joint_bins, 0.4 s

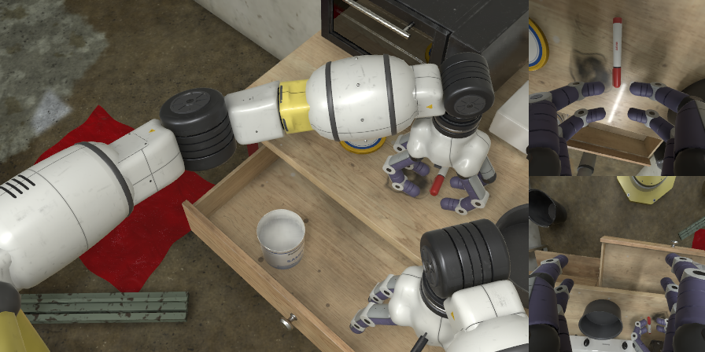R joints 95 14 -84 89 -85 97 139, 675 0 180, 0 0 -100, -44 90 0, 202, tips 29 -117 235, 29 116 235, -29 116 235, -29 -116 235. L joints 79 20 -67 52 -110 100 -26, 924 311 43, -3 1 -100, 58 -81 -2, 46, tips 29 36 210, 29 -36 210, -29 -35 210, -29 35 210. Torso joints 588. Camera 348 -237 1263, 19 52 -83, 89 -45 -8

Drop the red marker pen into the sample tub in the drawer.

128 128 128 128 128 128 128 255 128 128 128 128 128 128 128 128 128 128 128 128 126 127 127 127 127 125 128 58 128 128 128 128 128 128 128 128 128 128 128 128 128
